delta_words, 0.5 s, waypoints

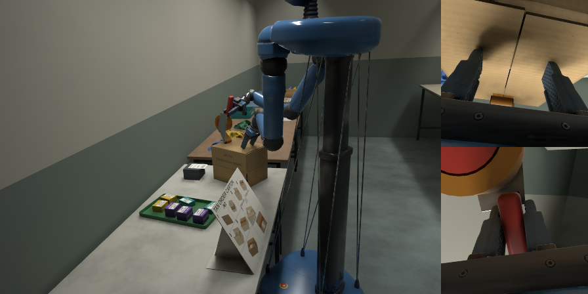R 17 422 2012, -72 33 -61, 69 28 -66, 26. L 125 609 1918, -35 87 34, -69 0 -72, 75. Base. Camera 850, -2 30 95, 100 7 0

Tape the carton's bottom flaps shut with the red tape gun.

R right 39 down 8 near 38 tipaway 1 tipleft 1 close 14 L left 39 up 16 near 22 tipnear 1 tipright 1 open 1 B500500500
